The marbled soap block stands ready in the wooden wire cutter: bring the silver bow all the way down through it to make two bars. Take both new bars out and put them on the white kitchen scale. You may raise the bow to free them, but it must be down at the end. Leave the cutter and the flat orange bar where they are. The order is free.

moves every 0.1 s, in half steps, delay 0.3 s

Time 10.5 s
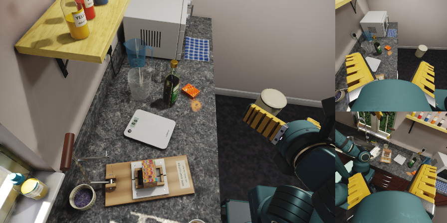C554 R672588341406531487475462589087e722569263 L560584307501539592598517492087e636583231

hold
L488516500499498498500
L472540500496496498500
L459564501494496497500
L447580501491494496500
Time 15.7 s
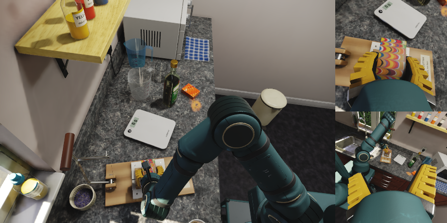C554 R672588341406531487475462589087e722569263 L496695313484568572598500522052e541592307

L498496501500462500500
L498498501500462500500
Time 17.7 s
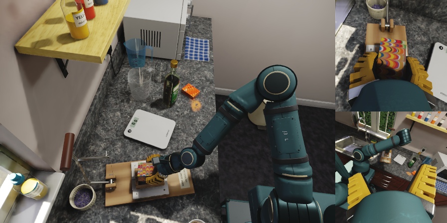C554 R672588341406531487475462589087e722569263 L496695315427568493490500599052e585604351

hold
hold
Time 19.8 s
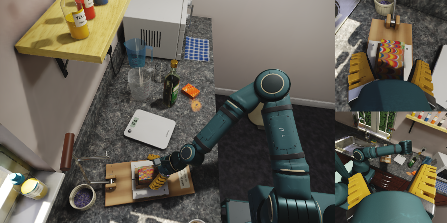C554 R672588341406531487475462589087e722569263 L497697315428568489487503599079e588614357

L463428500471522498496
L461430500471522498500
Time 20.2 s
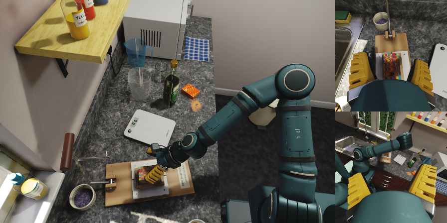C554 R672588341406531487475462589087e722569263 L494680315427567487502521598074e595602351

L459428501470522501496
L457426502472524500500e461412370
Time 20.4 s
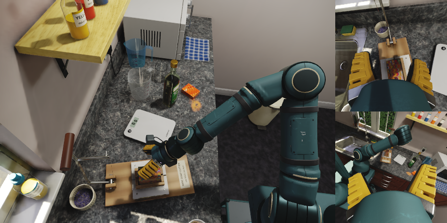C554 R672588341406531487475462589087e722569263 L488670315426566486514534593071e592591341

L456424500471524498497e450418351
L457426497471522498500e454444365
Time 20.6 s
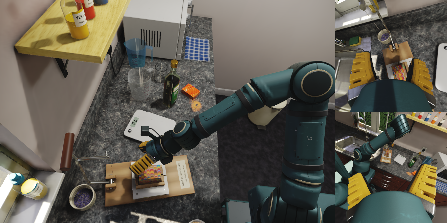C554 R672588341406531487475462589087e722569263 L484662315425564485521544587069e589582331

L453424499472522500497
L450424501472522500500
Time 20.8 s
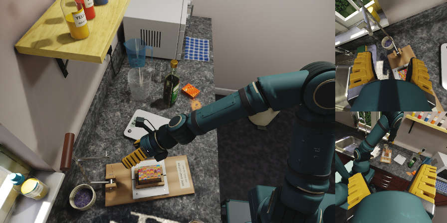C554 R672588341406531487475462589087e722569263 L479654315424564485530553579067e584573314

L447422501469524499496
L448434498469524499500
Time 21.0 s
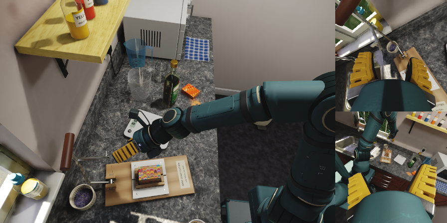C554 R672588341406531487475462589087e722569263 L474646315423563485536561571065e579569301

L448446498469524499500
L449460500469524499500
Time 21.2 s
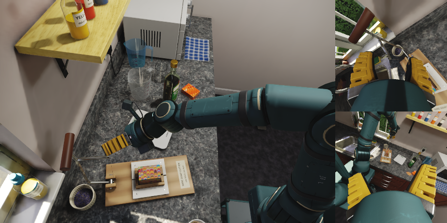C554 R672588342406531487475463589087e722569263 L470639315423562485541566563062e577568298

L452476500471522498500
L445490497472522500500
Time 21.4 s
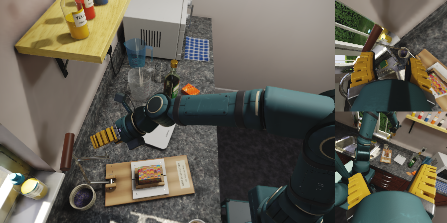C554 R672588341406531487475462589087e722569263 L463631314422560485548574547062e572568291

L434502494474522499500
L428520491477520500500e410544437
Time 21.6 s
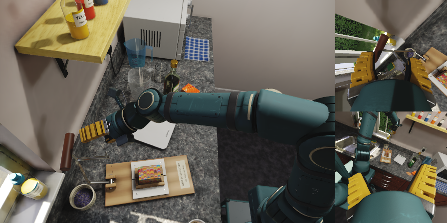C554 R672588341406531487475462589087e722569263 L457628315421559485552578534062e567570287

L428532491479516500460e412552447
L443534494488510500460
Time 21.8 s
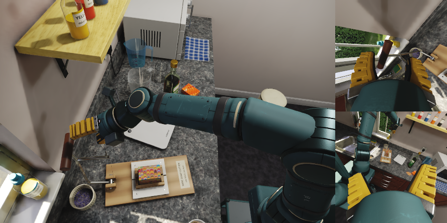C554 R672588341406531487475462589087e722569263 L450628314420558486555581522062e558573280

L459528494496504500460
L479516496
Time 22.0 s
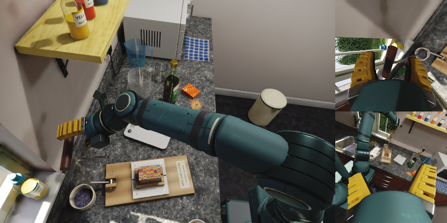C554 R672588341406531487475462589087e722569263 L442632313420558486557582512062e548579274

L495506499501500502460
hold
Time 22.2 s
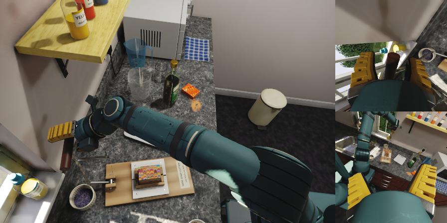C554 R672588341406531487475462589087e722569263 L438635312420558486557582509062e545581273

L501498502
hold
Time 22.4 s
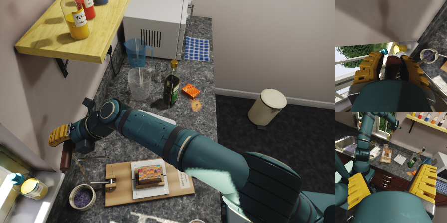C554 R672588341406531487475462589087e722569263 L436636312419557487557582509021e542584271

hold
hold
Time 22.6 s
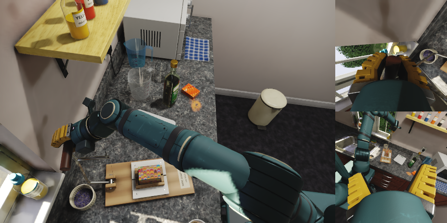C554 R672588341406531487475462589087e722569263 L437636312419557487556582509018e542584271

hold
L528496505
L556492509
L577490513
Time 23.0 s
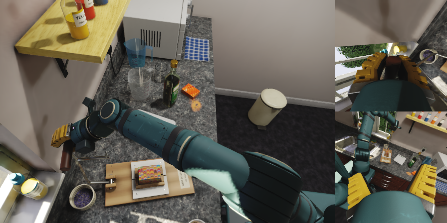C554 R672588341406531487475462589087e722569263 L437636312419557487556582509018e542584271

L585496515499498498500
L591502517496496498500
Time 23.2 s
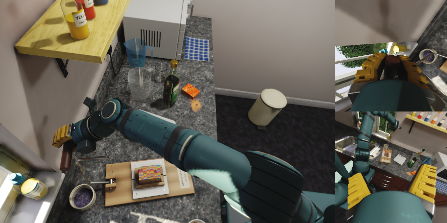C554 R671588341406531487475462589087e722569263 L440635313419557487556582509019e547579274

L591508517496494498500e591466570
L588514516496494498500
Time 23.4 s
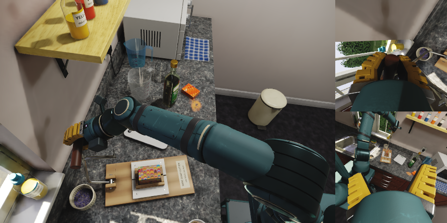C554 R672588341406531487475462589087e722569263 L449634314419557487556582509018e557574279

L588518516497494499500
L584522514496492500500
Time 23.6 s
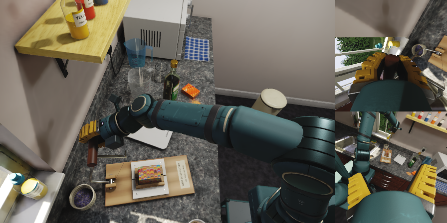C554 R672588341406531487475462589087e722569263 L459634316419557484556582509018e567570287

L585528515495494499512
L583534516496494498500e552496525
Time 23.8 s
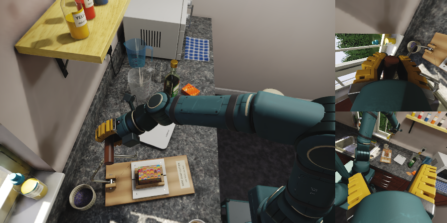C554 R672588341406531487475462589087e722569263 L469636318420557482557582509018e576568294

L580538514496494498500e544498521
L575542514495494499500e536502523
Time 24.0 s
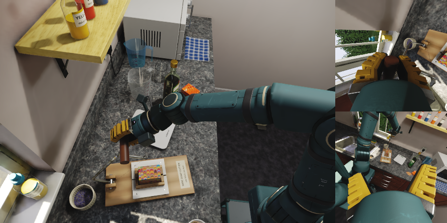C554 R672588341406531487475462589087e722569263 L479639319420557479556582509018e584567298

L574546515495494499500
L573552513496494498500
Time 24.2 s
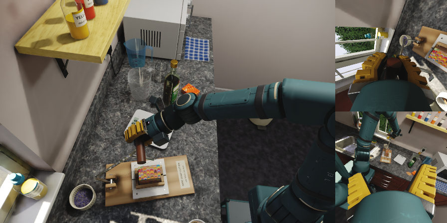C554 R672588341406531487475462589087e722569263 L488643321421557476556582510018e589567301

L565554513497494499500
L556552509
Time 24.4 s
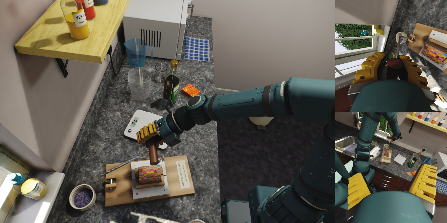C554 R672588341406531487475462589087e722569263 L494646322422557474556582509031e591567303

L549550509
L546552508
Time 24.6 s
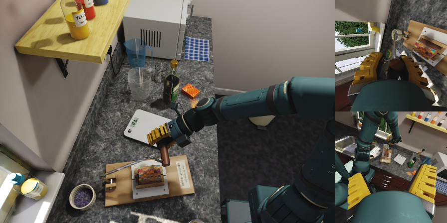C554 R672588341406531487475462589087e722569263 L504654324423556471556582509032e596569308

L542552508501500497500
L539556507501500497507
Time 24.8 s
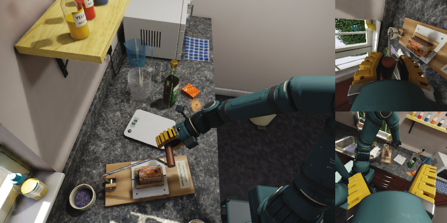C554 R672588341406531487475462589087e722569263 L509658324423556470556583509032e597569310

L539560507
L537564508
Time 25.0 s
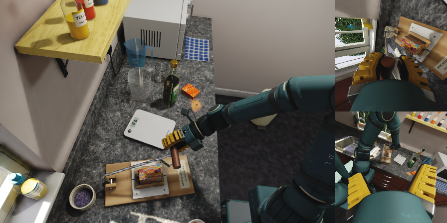C554 R672588341406531487475462589087e722569263 L515665325423556470556583509032e600572316

L537568508
L536568509
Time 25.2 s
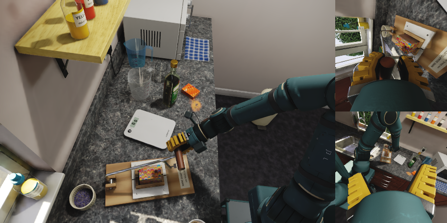C554 R672588341406531487475462589087e722569263 L519670326423556469556582509032e602575322

L533568509
L530570508
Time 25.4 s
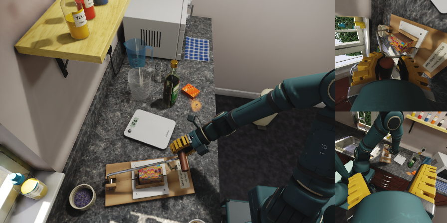C554 R672588341406531487475462589087e722569263 L521675326423556469556582509031e603577325

L525568507
L516552504
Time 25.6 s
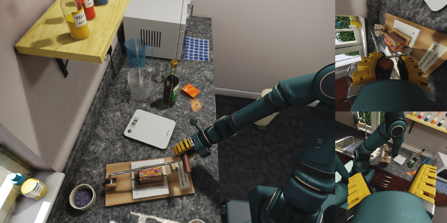C554 R672588341406531487475462589087e722569263 L526683327423556469556582509031e607585336

L509528504502500499510
L499502503501500497508
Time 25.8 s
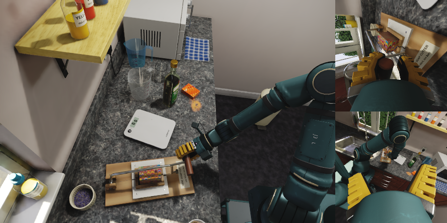C554 R672588341406531487475462589087e722569263 L528690327423556469556582509031e609592342

L498490504
L497490502
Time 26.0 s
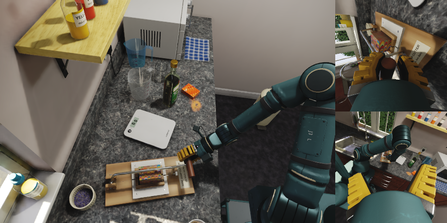C554 R672588342406531487475462589087e722569263 L530694328423556469556583509032e611595344

hold
L500498500
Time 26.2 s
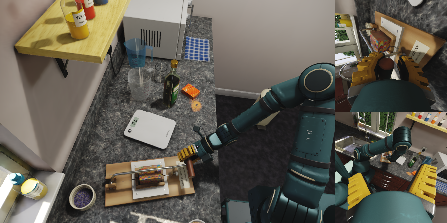C554 R672588341406531487475462589087e722569263 L530694328424557469557582510039e609593343

hold
hold
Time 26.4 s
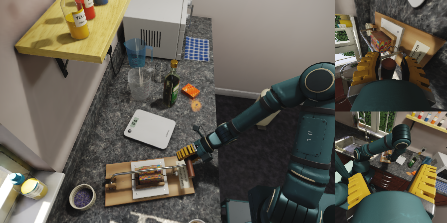C554 R672588341406531487475462589087e722569263 L529693328424557469557582509044e609593343

hold
hold
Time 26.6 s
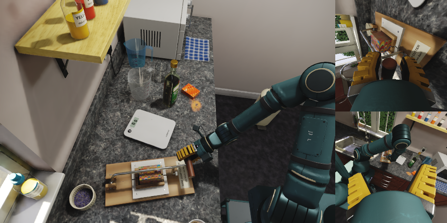C554 R672588341406531487475462589087e722569263 L529693328424557470557582509044e609593342

hold
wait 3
L498494501500500500487
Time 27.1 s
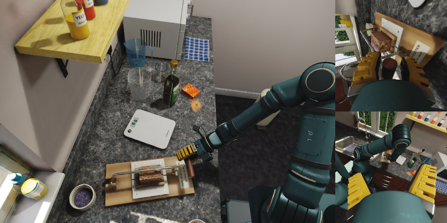C554 R672588341406531487475462589087e722569263 L529693328424557470557582510044e609592342

L490470499
L479442496e484448449
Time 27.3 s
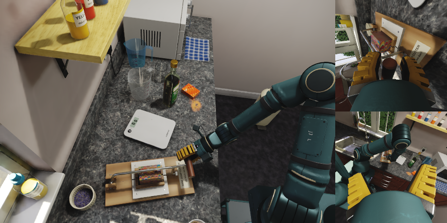C554 R672588341406531487475462589087e722569263 L529693328423557470557582510044e609592342

L466420494501500502500e475432424
L456406491e465428407
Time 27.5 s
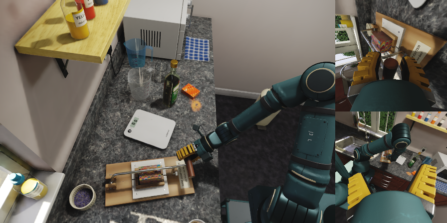C554 R672588342406531487475462589087e722569263 L528690328424557469557582509044e608590340

L446408490
L440410488
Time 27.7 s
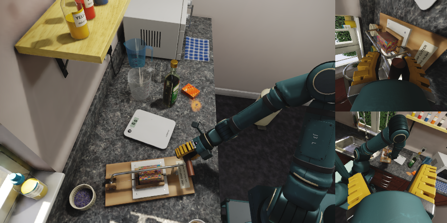C554 R672588341406531487475462589087e722569263 L525682327423557470557582510043e605582331

L436416489
L431422489
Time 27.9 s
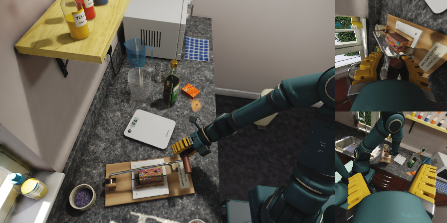C554 R672588341406531487475462589087e722569263 L520672326424557470557582510032e601575321

L423424487501502502500
L420432486504506502500
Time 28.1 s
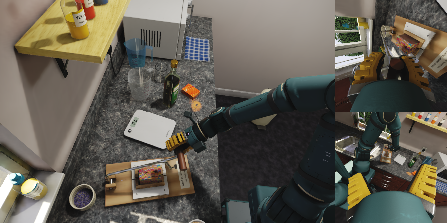C554 R672588341406531487475462589087e722569263 L515665325424557470557581510032e599572315

L415438485504508502500
L412444484504508502500
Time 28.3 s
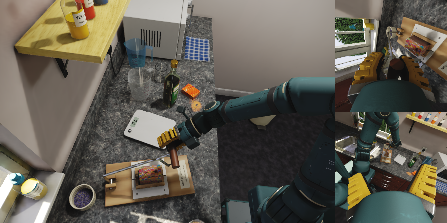C554 R672588341406531487475462589087e722569263 L505654324424557471557581510032e593568305

L407450482504506502500
L403456484504506502500
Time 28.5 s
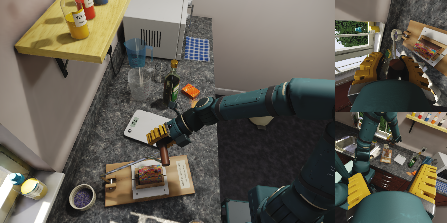C554 R672588341406531487475462589087e722569263 L498649323423557473557582510032e592567303

L403464484504508502500
L399470482505508501500
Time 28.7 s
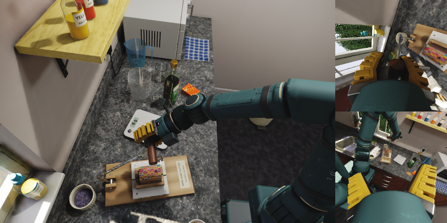C554 R672588341406531487475462589087e722569263 L485642320422558476557582510032e585567298

L399480482505508501500
L402486483505506501529
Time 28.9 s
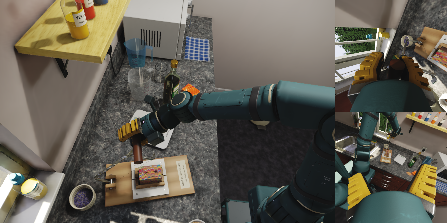C554 R672588341406531487475462589087e722569263 L474637319421557479557582509032e578567294

L426494488504506502500
L454498492
